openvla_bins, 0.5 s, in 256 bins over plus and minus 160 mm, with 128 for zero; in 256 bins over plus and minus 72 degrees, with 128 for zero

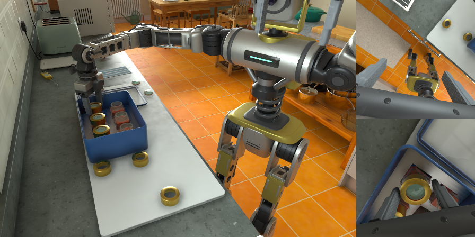R -321 -46 1023, 0 84 54, 33 -51 79, 63. L 207 -160 491, 1 84 55, -74 -36 56, 110. Base. Camera 615, -1 -84 -54

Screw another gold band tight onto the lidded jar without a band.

128 128 128 128 141 136 106 128 128 128 128 128 128 255 128 128 128
